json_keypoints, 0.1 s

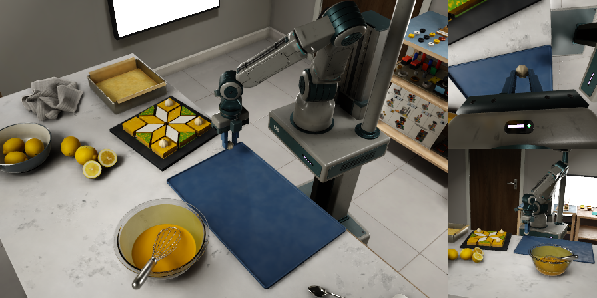R 436 34 72, 0 0 -100, -100 -3 0, 26. Base. Camera 975 954 1004, -36 -65 -67, -87 49 1
{"arm": {"points": [435.2, 34.4, 191.7, 458.6, 34.9, 71.8, 412.9, 33.7, 71.6]}, "base": [0.0, 0.0, 0.000]}

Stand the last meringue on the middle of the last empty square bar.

{"arm": {"points": [465.2, -4.2, 204.4, 488.0, -3.8, 84.5, 443.1, -4.9, 84.3]}}
